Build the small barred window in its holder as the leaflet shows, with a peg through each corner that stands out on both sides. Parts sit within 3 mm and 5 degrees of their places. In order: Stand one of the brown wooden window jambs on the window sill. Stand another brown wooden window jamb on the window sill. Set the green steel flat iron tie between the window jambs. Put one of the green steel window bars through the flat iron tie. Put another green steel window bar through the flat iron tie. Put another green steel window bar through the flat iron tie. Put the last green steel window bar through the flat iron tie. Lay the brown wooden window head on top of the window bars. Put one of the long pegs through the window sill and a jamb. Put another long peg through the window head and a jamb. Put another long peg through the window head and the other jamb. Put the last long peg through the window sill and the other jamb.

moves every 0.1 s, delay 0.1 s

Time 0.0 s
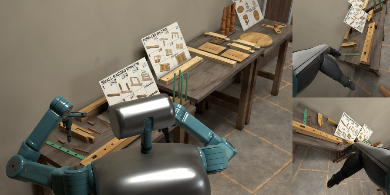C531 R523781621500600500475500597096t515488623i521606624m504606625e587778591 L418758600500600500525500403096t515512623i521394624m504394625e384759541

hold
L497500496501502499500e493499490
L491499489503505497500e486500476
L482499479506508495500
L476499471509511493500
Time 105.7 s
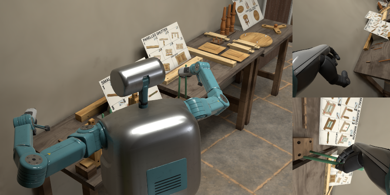C531 R560787784516565575403498523005t515537625i524556626m506558625e592771678 L378759613491590542517543411029t516483607i516423607m506456574e408727503

R460472476499484502500
R459473476499484503500
R459472476499484503500
R459473475499484503500
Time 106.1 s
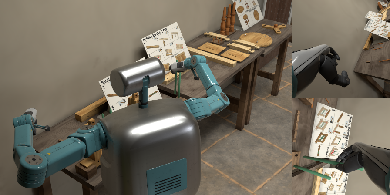C531 R544775775498565576400495501005t515537625i524556626m506558625e592769679 L378759613491590542517543411029t516483607i516423607m506456574e408727503

R459474475499483503500
R458476474499483503500
R459478473499484503500
R458481471498485503500
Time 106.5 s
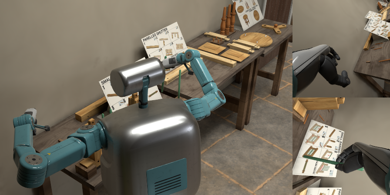C531 R526764764478566572403491478005t515537625i524556626m506558625e587767683 L378759613491590542517543411029t516483607i516423607m506456574e408727503

R458484470498485503500
R458486469498485503500
R458489468498486503500
R459491467498486503500
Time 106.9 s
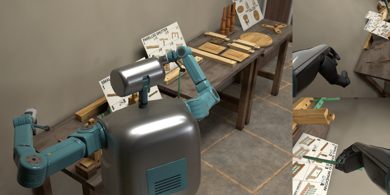C531 R508757751461566564410487458005t515537625i524556626m506558625e580767686 L378759613491590542517543411029t516483607i516423607m506456574e408727503

R460493465498486503500
R461493463499485502500
R463495461500485501500
R466497458500484501500
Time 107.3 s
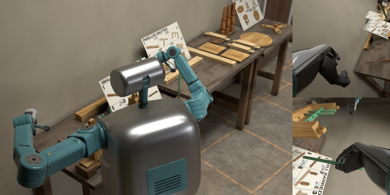C531 R491754736447566553421483441005t515537625i524556626m506558625e572769688 L378759613491590542517543411029t516483607i516423607m506456574e408727503

R471500455501483500500
R475501453502482498500
R479503450503482497500
R482504449504482497500
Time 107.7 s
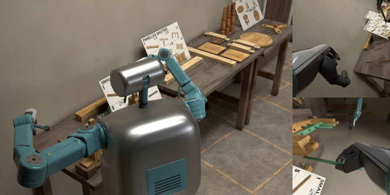C531 R478754717436566540437485424005t515537625i524556626m506558625e565771689 L378759613491590542517543411029t516483607i516423607m506456574e408727503

R485507448505482496500
R486506449505482496500
R488506454504484496500
R490504461503486497500
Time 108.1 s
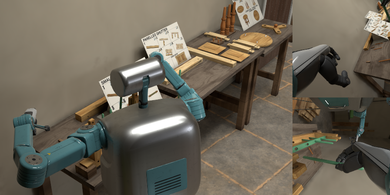C531 R471756695431567527458494409005t515537625i524556626m506558625e559772689 L378759613492590542517543411029t516483607i516423607m506456574e408727503

R493503472502490498500
R495502481501493499500
R497501491501497499500
hold
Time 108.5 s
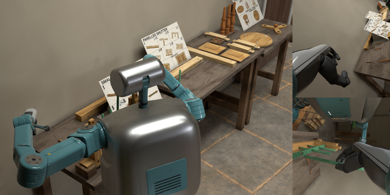C531 R467758683430569519472498404005t515537625i524556626m506558625e554773689 L378759613492590542517543411029t516483607i516423607m506456574e408727503

hold
hold
hold
hold
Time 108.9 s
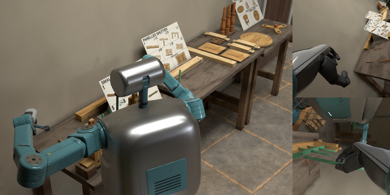C531 R467758682430569519473499404005t515537625i524556626m506558625e554772689 L378759613492590542517543411029t516483607i516423607m506456574e408727503

hold
hold
hold
hold
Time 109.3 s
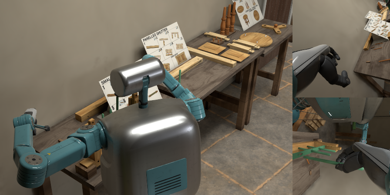C531 R467758682430569519473499404005t515537625i524556626m506558625e554772689 L378759613492590542517543411029t516483607i516423607m506456574e408727503

hold
R503502498
R505504497
R505505497
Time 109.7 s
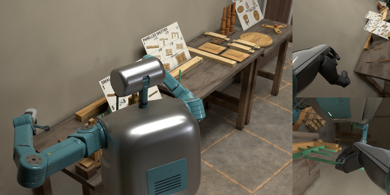C531 R467759682430569519473499404005t515537625i524556626m506558625e554773689 L378759613492590542517543411029t516483607i516423607m506456574e408727503

R504504498
hold
R501501499
hold
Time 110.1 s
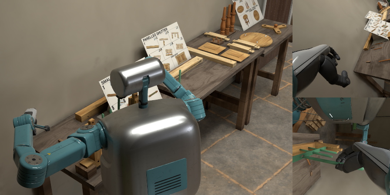C531 R469760681430569519473499404005t515537625i524556626m506558625e556774688 L378759613492590542517543411029t516483607i516423607m506456574e408727503

hold
R500499500
hold
hold
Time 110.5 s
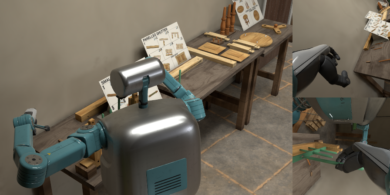C531 R469761680430569519473499404005t515537625i524556626m506558625e556774688 L378759613492590542517543411029t516483607i516423607m506456574e408727503

hold
R500503500
R500507500
R500509500
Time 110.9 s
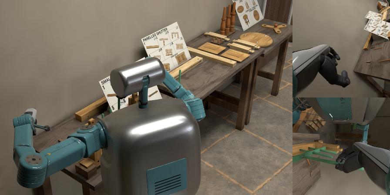C531 R469761681430569519473499404005t515537625i524556626m506558625e556775688 L378759613492590542517543411029t516483607i516423607m506456574e408727503

R500508499
hold
R500501500
hold
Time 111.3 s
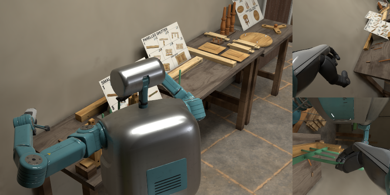C531 R469764680430569519473499404005t515537625i524556626m506558625e557777687 L378759613492590542517543411029t516483607i516423607m506456574e408727503

hold
hold
R499509501499500499500
R497520502498499498500
R496528503497499497500
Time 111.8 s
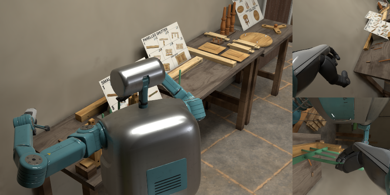C531 R469765681430569519473499404005t515537625i524556626m506558625e558777687 L378759613492590542517543411029t516483607i516423607m506456574e408727503

R496530504498500497500
R497532503498500498500
R498532501
R500527500
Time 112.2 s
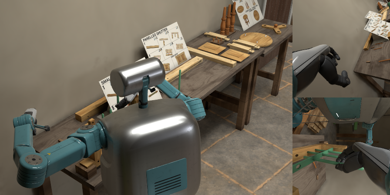C531 R467778682433572516473496404005t515537625i524556626m506558625e558783684 L378759613492590542517543411029t516483607i516423607m506456574e408727503

R501520500
R501514500
R500511500t501512496m500495498
R500512500
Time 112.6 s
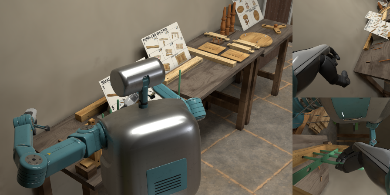C531 R467788682433572515473496404005t515537625i524556626m506558625e561787680 L378759613492590542517543411029t516483607i516423607m506456574e408727503

R500513500
R500513500
R500511500
R501507500
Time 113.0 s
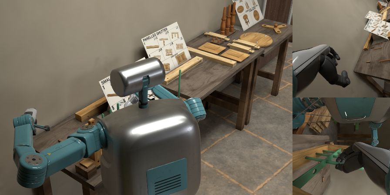C531 R467793682433572515474496404005t515537625i524556626m506558625e562789679 L378759613492590542517543411029t516483607i516423607m506456574e408727503

hold
hold
hold
Rt501509497i499495498m500496498
Rt500503499i500498499m500499499
